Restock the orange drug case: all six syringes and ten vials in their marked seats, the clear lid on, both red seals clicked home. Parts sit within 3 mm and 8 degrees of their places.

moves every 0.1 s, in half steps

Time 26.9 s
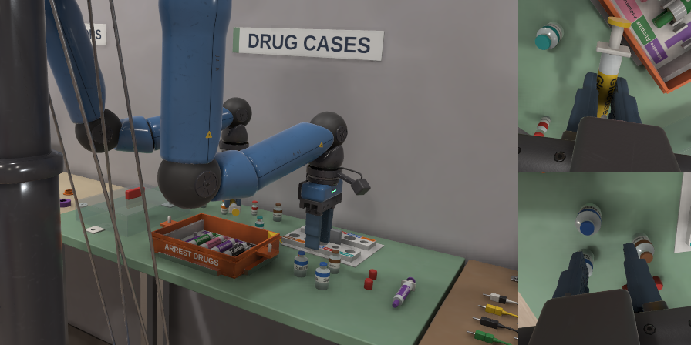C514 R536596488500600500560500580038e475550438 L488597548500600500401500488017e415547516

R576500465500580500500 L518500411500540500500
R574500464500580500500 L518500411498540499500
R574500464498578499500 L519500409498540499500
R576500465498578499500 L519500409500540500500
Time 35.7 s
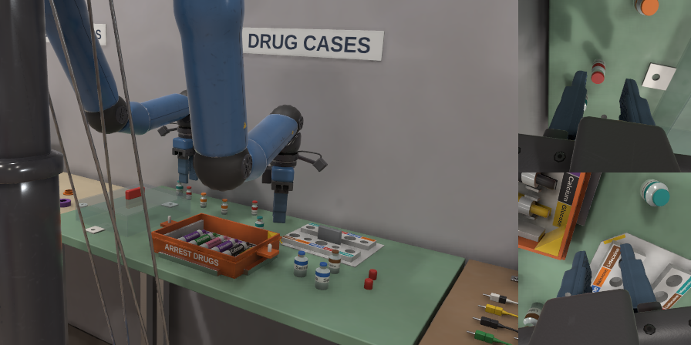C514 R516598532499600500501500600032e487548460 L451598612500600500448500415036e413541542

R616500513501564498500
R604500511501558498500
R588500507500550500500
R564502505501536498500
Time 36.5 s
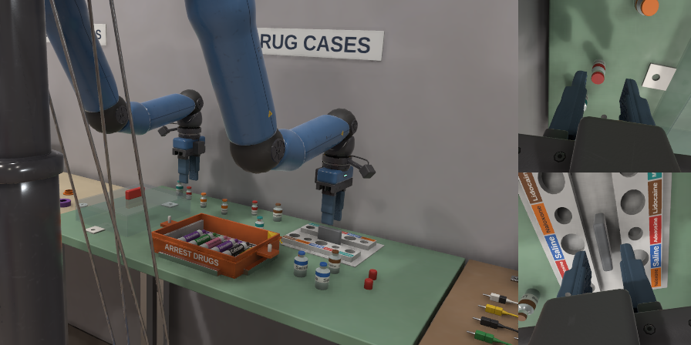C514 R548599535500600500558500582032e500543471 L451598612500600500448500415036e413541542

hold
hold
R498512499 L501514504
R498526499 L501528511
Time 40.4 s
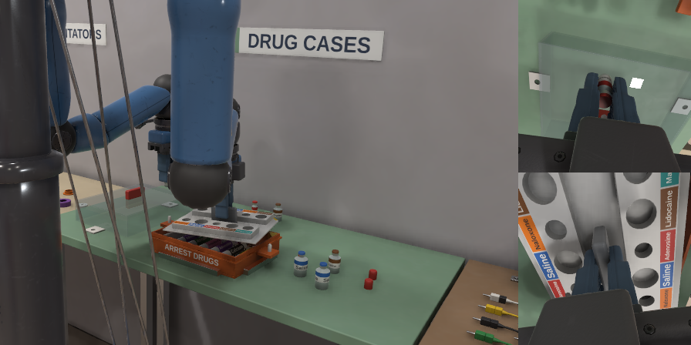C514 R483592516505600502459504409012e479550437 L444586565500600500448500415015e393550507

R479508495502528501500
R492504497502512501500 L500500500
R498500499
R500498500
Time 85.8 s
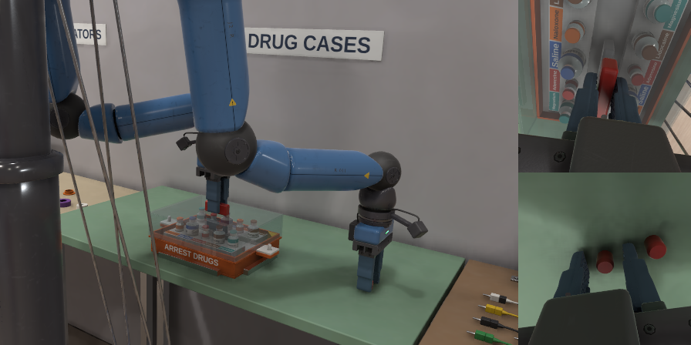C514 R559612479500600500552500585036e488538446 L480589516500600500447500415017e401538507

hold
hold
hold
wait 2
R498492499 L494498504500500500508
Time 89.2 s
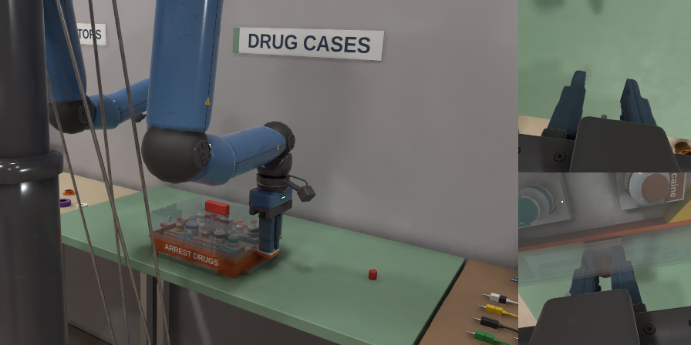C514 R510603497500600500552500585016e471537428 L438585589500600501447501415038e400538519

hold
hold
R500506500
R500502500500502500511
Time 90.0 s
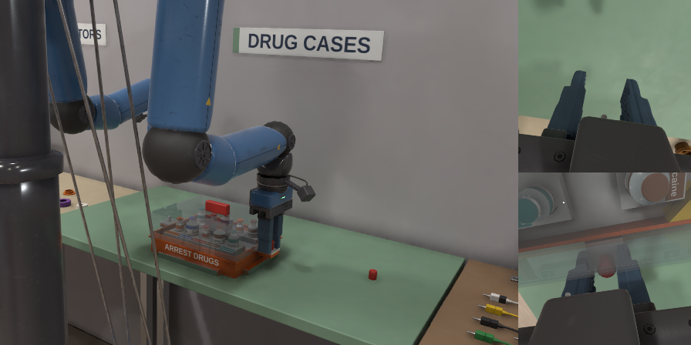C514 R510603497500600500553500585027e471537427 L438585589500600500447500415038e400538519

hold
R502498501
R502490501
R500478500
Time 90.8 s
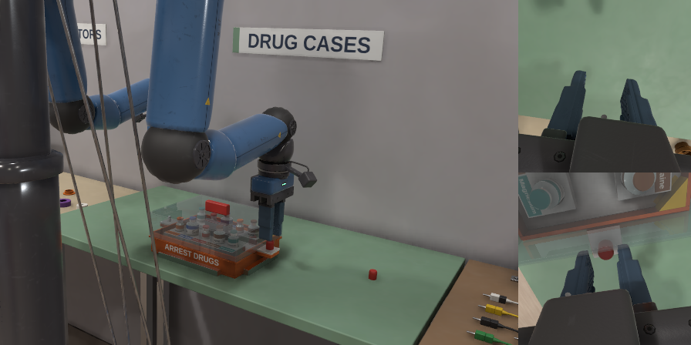C514 R510596497500600500553500585027e471537427 L438585589500600500447500415038e400538519

R500494500
hold
hold
R500498500500500500473
hold
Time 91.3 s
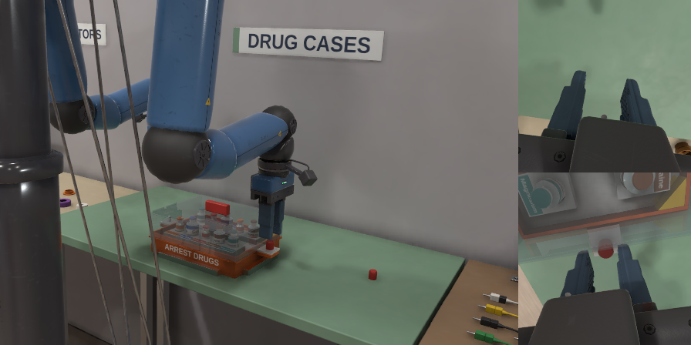C514 R510595497500600500553500585027e471537427 L438585589500600500447500415038e400538519

R500500500
hold
hold
hold
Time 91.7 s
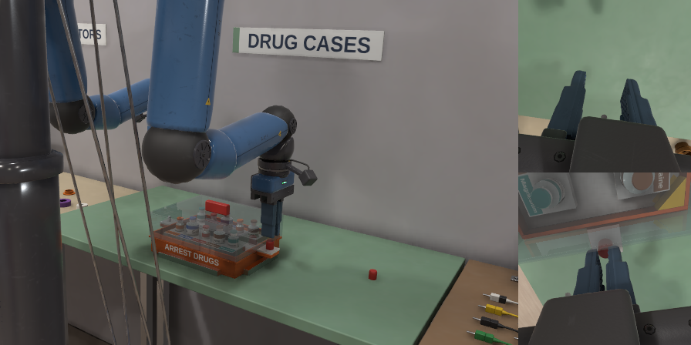C514 R510595497500600500553500585009e471537427 L438585589500600500447500415038e400538519

hold
hold
R500504500
R500514500
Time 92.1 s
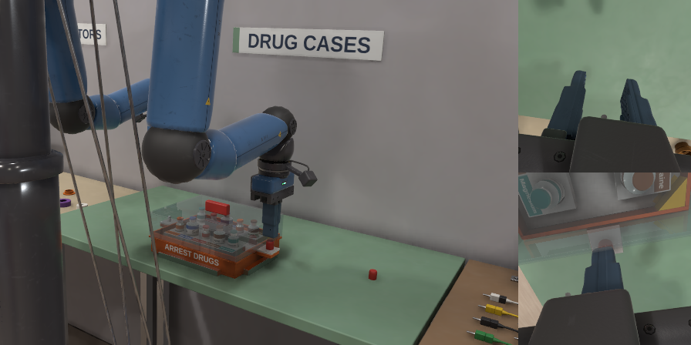C514 R510596497500600500553500585000e471537427 L438585589500600500447500415038e400538519

R500520500
R500522500
R500518500
R501522498
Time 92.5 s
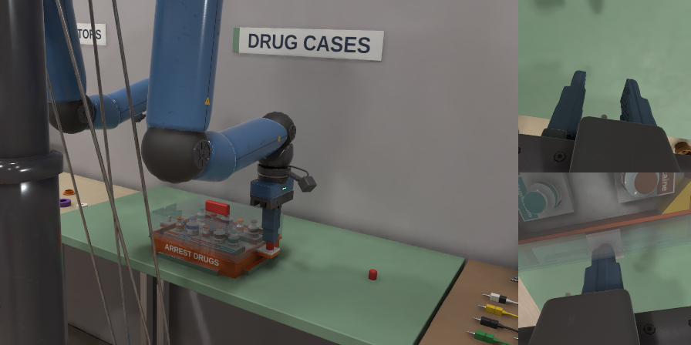C514 R510598497500600500553499585000e471537427 L438585588500600501447501415038e400538519

R501528498
R500530500
R500530500
hold
R500524500
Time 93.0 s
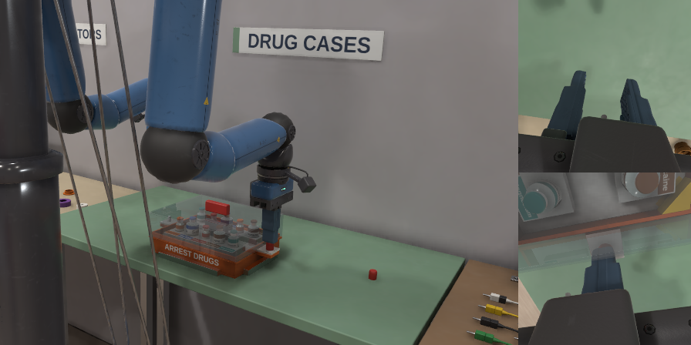C514 R510598497501600500553499585000e471537428 L438585588500600501447501415038e400538519

R500510500
R500496500
R500480500
R500476500
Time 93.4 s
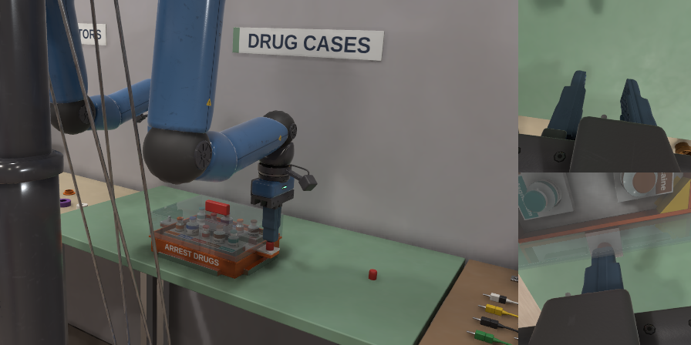C514 R510596497500600500553500585000e471538427 L438586589500600500447500415038e400538519

R499486497
hold
hold
hold
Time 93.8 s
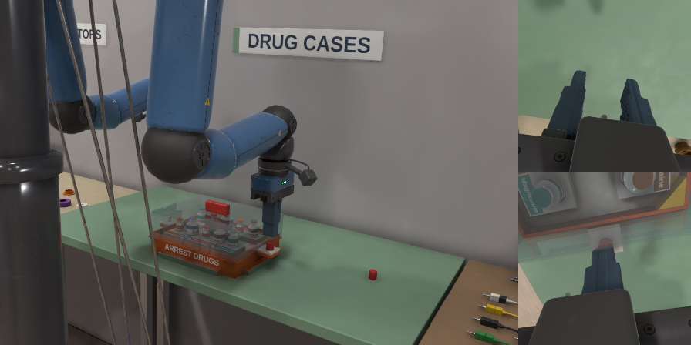C514 R510595497500600500553500585000e471537427 L438585589500600500447500415038e400538519

R513496498500506500537
R531492496500516500500
R556494492500532500500
R580498488500546500500
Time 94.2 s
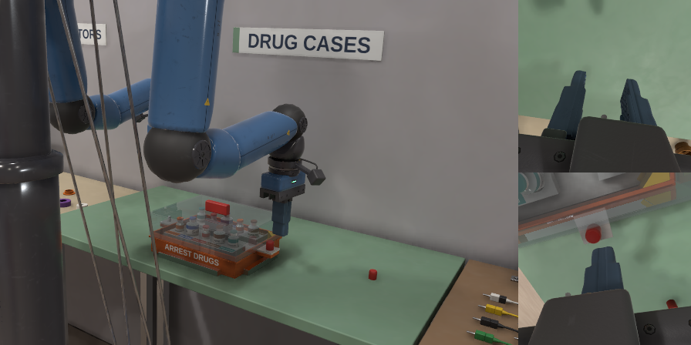C514 R517594496500600500564500577000e471538431 L438585589500600500447500415038e400538519

R603500485500556500500
R619502482500564500500
R625506482500568500500
R622510483499566497500
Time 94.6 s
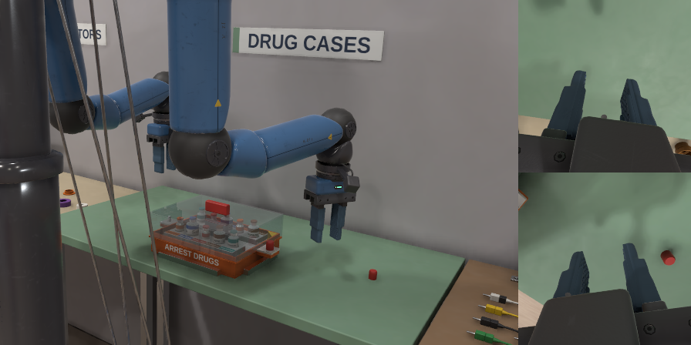C514 R542594493499600501592501539037e480539442 L438585589500600500447500415038e400538519

R610516483499560497500
R594520486498552499500
R567516489498536499500
R540508495499522497500
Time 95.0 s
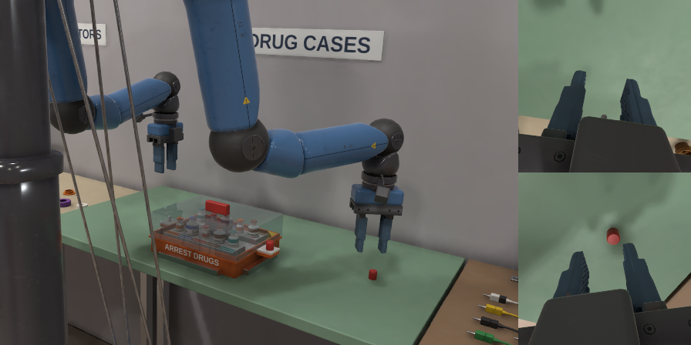C514 R562598490499600500600501502037e494537450 L438585589500600500447500415038e400538519

R518504498501510498500
hold
hold
hold
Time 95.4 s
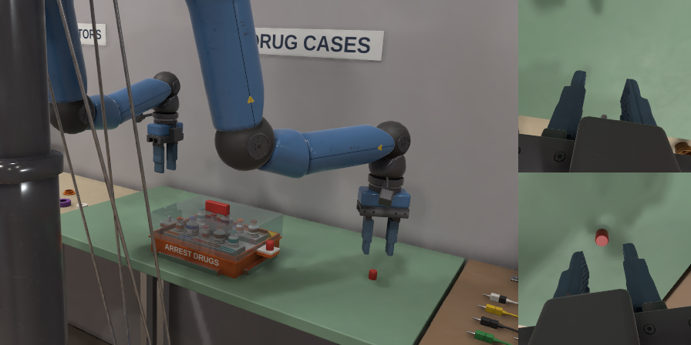C514 R565599490500600500600500497037e495537450 L438585589500600500447500415038e400538519

hold
R497516501
R495534502
R496548501
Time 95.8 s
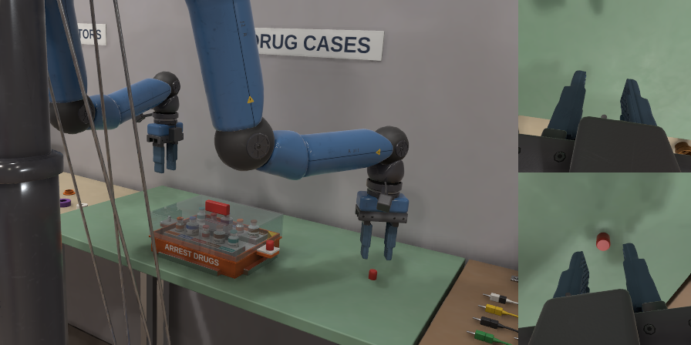C514 R564602490500600500600500497037e495537450 L438585589500600500447500415038e400538519

R498552499
R500540500
R500526500500500500463
R500512500
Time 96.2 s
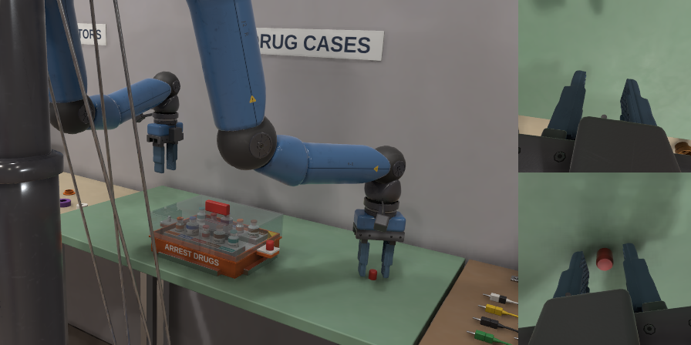C514 R564611490500600500600500497037e496537451 L438585589500600500447500415038e400538519

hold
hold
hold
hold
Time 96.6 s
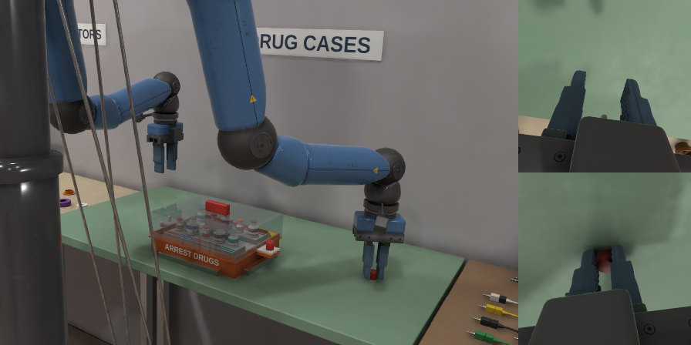C514 R564612490500600500600500497016e496537451 L438585589500600500447500415038e400538519

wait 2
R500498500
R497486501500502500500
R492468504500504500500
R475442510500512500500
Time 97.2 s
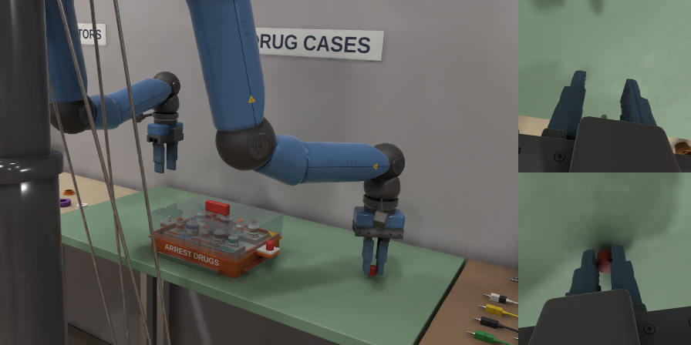C514 R563609490500600500600500496016e495537451 L438585589500600500447500415038e400538519

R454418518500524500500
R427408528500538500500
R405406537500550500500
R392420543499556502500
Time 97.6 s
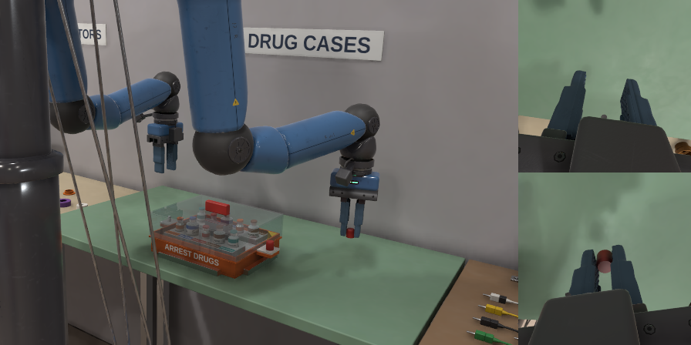C514 R548589496501600500595499469016e485538446 L438585589500600500447500415038e400538519

R389440546501560503500
R389466546501562503500
R387486545501562503500
R386498547501560503500
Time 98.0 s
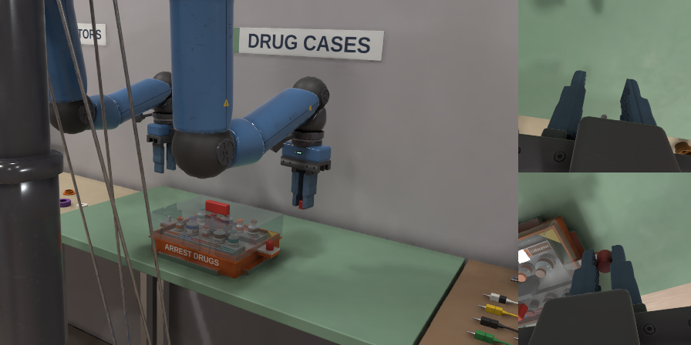C514 R523580506501600500571499429016e479539441 L438585589500600500447500415038e400538519

R384502547501560503500
R386500547501560503500
R387500545501562503500
R387502545501562503500
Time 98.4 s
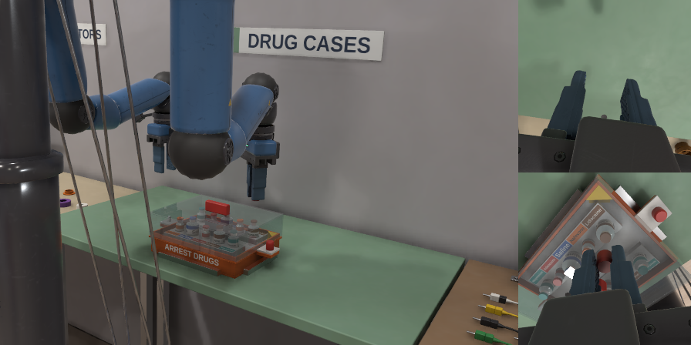C514 R498580516501600500532500405016e478539440 L438585589500600500447500415038e400538519

R386502547499560502500
R386500547499560502500
R386500547501562503500
R389502546501560503500
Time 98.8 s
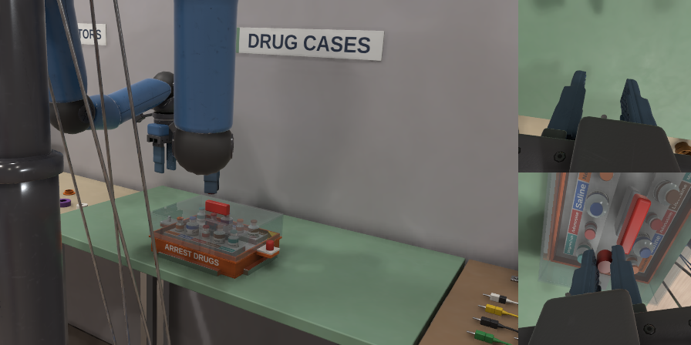C514 R473580526501600500486500401016e478539448 L438585589500600500447500415038e400538519

R394504544501556503500
R409518536502548501500
R431536529500536500500
R458556517499522502500
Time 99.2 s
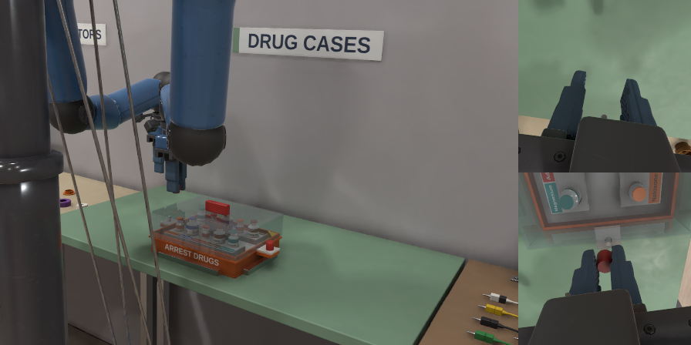C514 R453584533501600500452500412016e474537457 L438585589500600500447500415038e400538519

R480566508501512503500
R495556502
R500536500
R501516498
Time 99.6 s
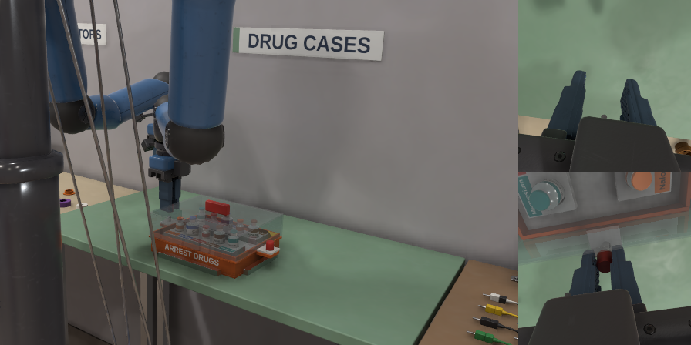C514 R451595535500600500447500415016e474537458 L438585589500600500447500415038e400538519

hold
hold
hold
R500506500
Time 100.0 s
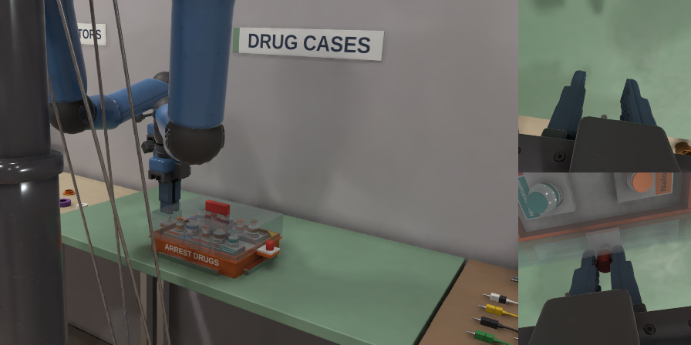C514 R451597534500600500447500415016e474537458 L438585589500600500447500415038e400538519

R499514502
R499522502
R498528499
R500528500
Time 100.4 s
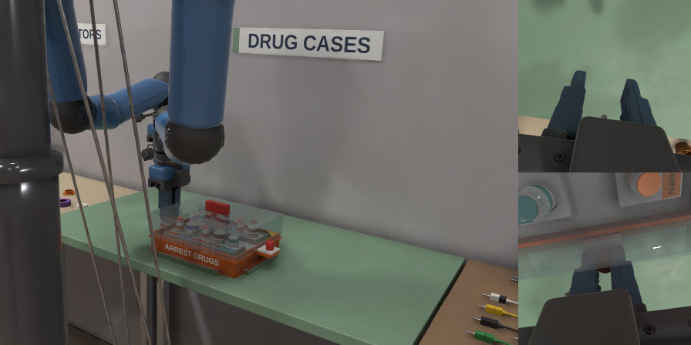C514 R450602535500600500447500415017e474537458 L438585589500600500447500415038e400538519

R501522498
R501520498
hold
hold
R503508499
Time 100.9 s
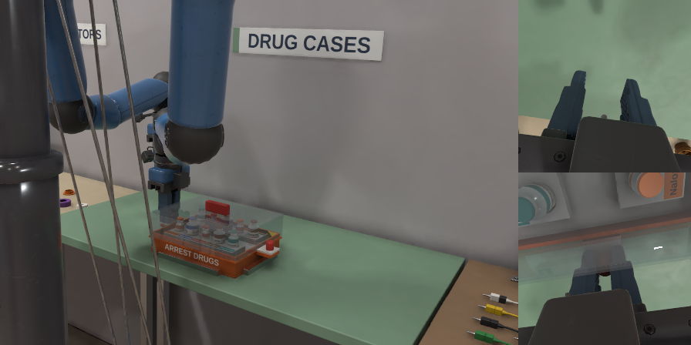C514 R450603535500600500447500415016e474537458 L438585588500600500447500415038e400538519

R503502499500500500511
R501500498
hold
hold
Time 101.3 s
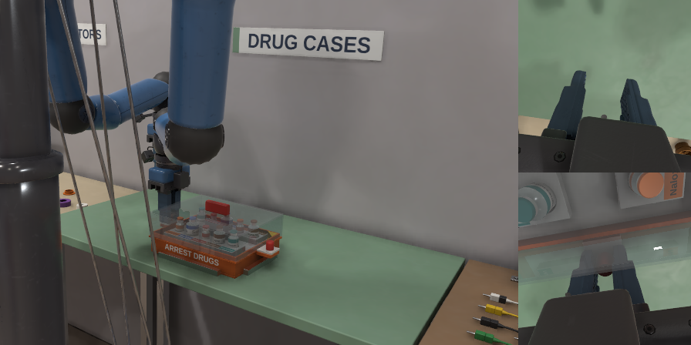C514 R451603535500600500447500415026e474537458 L438586589500600500447500415038e400538519

hold
hold
R500498500
R500490500
R500478500
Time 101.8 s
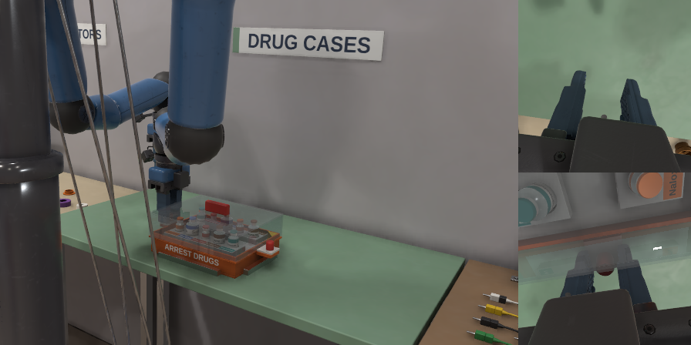C514 R451602534500600500447500415027e474537458 L438585589500600500447500415038e400538519

R500470500
R500468500
R500476500
R500486500
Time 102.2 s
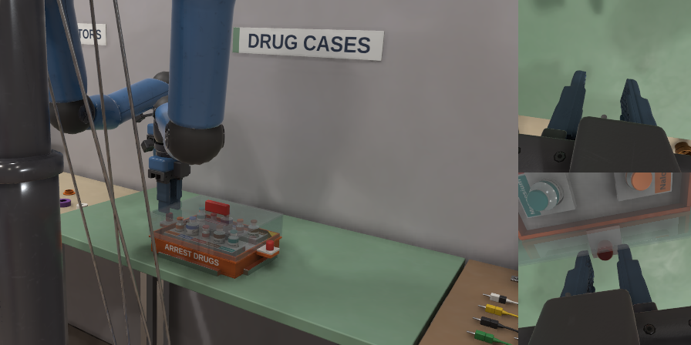C514 R451596534500600500447500415027e474537458 L438585589500600500447500415038e400538519

R500492500
hold
hold
R500500500500500500473
hold
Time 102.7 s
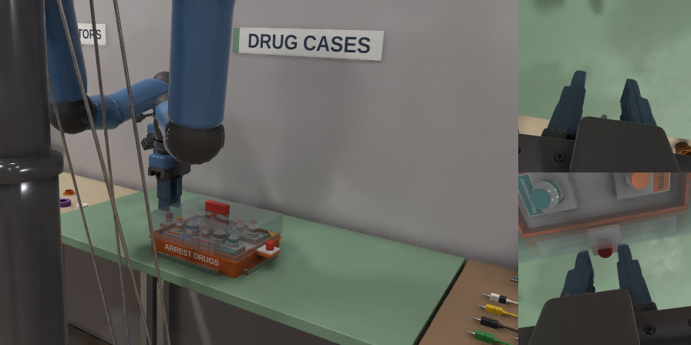C514 R451595535500600500447500415027e474537458 L438585589500600500447500415038e400538519

hold
hold
hold
hold
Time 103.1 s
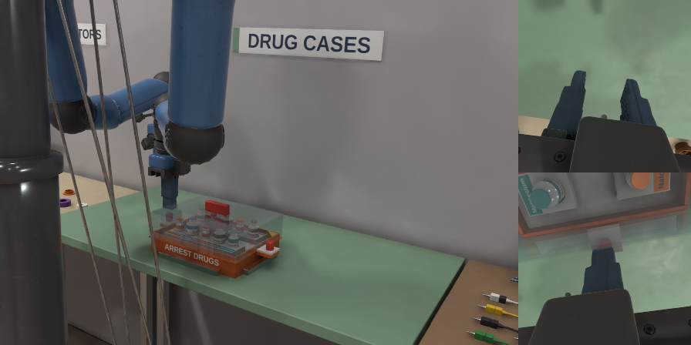C514 R451595535500600500447500415000e474537458 L438585589500600500447500415038e400538519

R500502500
R500510500
R500518500
R501520498
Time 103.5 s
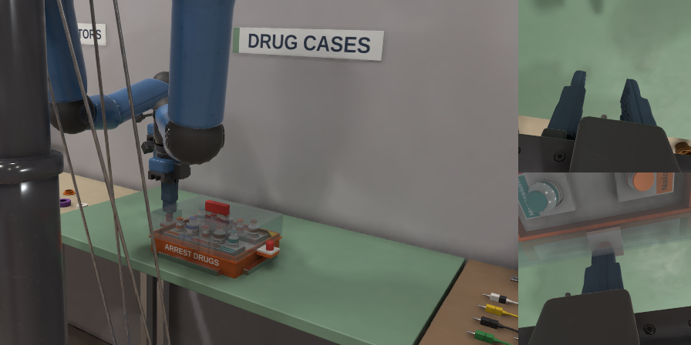C514 R451597535500600500447500415000e474537458 L438585589500600500447500415038e400538519

R500520500
R500520500
R501526498
R500528500
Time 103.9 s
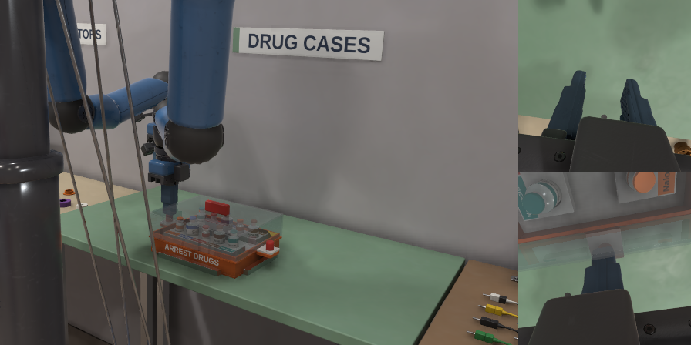C514 R451598535500600501447501415000e474537458 L438585588500600501447501415038e400537519

R500530500498500499500
R500532500
R501530498
R501518498
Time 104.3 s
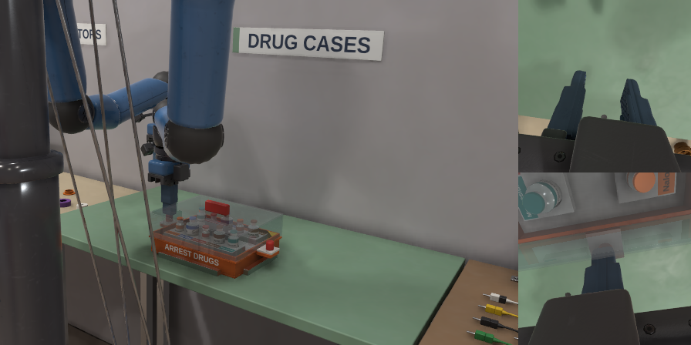C514 R451598535500600501447501415000e474537459 L438585588500600501447501415038e400538519

R501502498
R500488500
R500476500
R499480497
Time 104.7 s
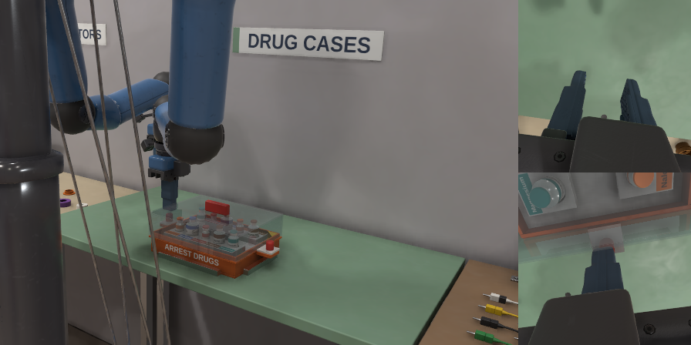C514 R451595535500600500448500415000e474537458 L438586589500600500447500415038e400538519

R499492496
hold
hold
hold
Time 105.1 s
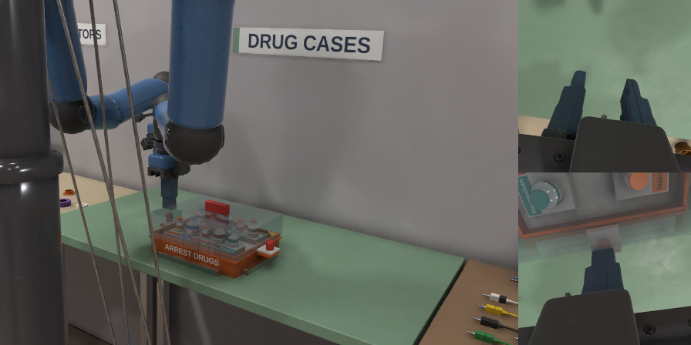C514 R450595534500600500447500415000e474537458 L438585589500600500447500415038e400538519

hold
R499500502
hold
R500500500
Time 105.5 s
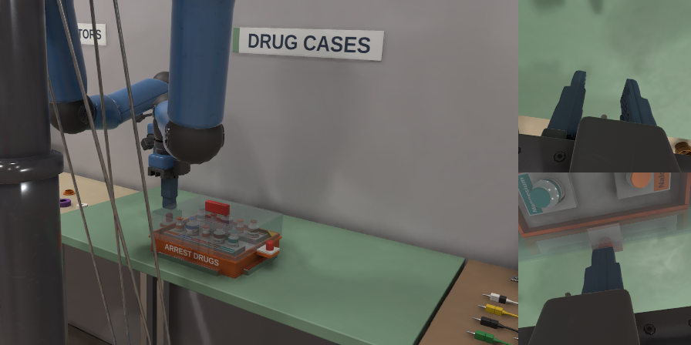C514 R450595535500600500447500415000e474537458 L438585589500600500447500415038e400538519

hold
hold
R500486500
R502468501
R508448496
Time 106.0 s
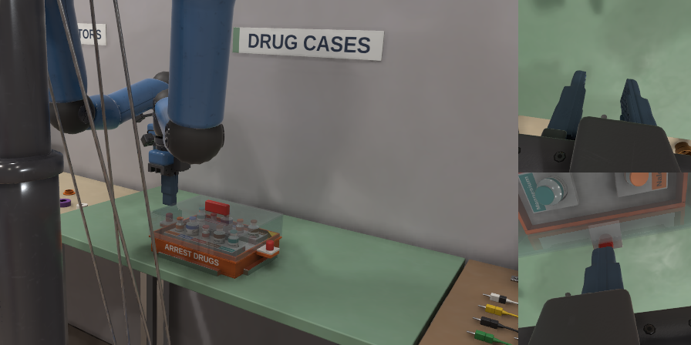C514 R451591535500600500447500415000e474537458 L438585589500600500447500415038e400538519

R518436489500500500538
R543450479
R568472469
R589488457
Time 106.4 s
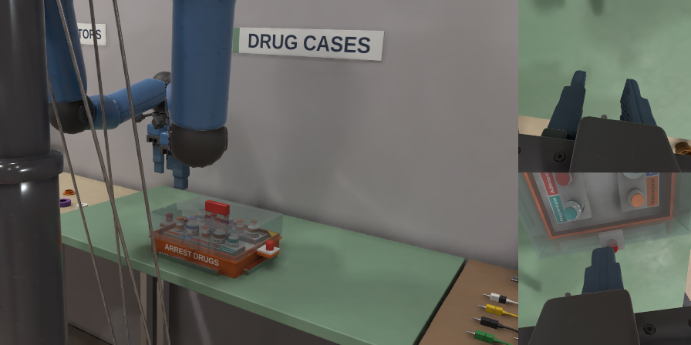C514 R460581531500600500447500415001e476538454 L438585589500600500447500415038e400538519

R604496445
R608500438
R605502435
R603502430
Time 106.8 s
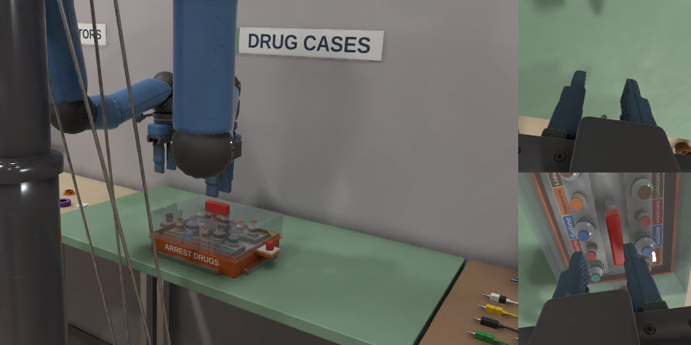C514 R483580518499600500447500415038e479539440 L438585589500600500447500415038e400538519

R600500427
R596500423
R594502418
R591508415
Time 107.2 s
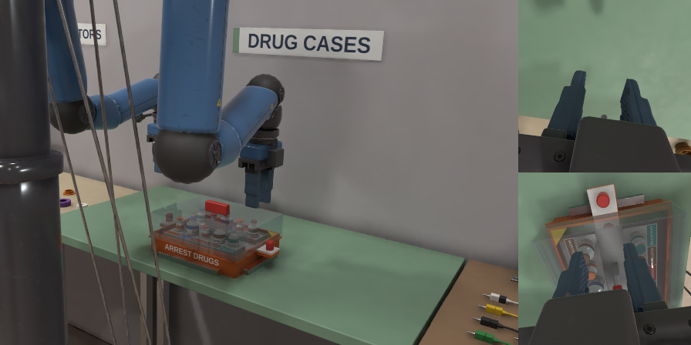C514 R503580503499600501447500415038e473538429 L438585589500600500447500415038e400538519

R587514414
R578520417
R565522427
R546518448
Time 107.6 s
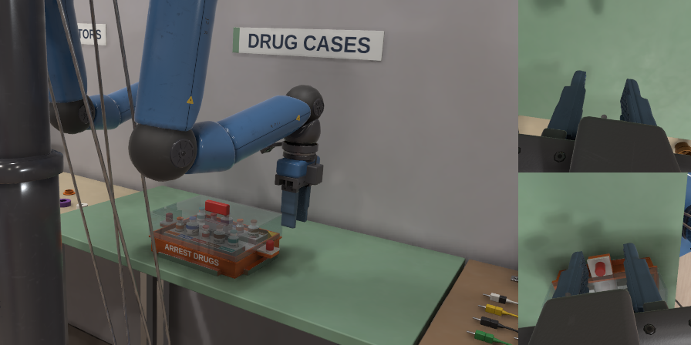C514 R522584483499600501447500415038e465537429 L438585589500600500447500415038e400538519

R528512467
R514506484
hold
hold
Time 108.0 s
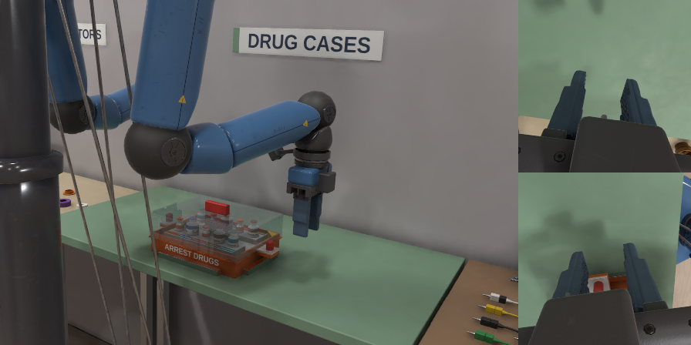C514 R526585479500600500447500415038e464537430 L438585589500600500447500415038e400538519

hold
hold
hold
hold
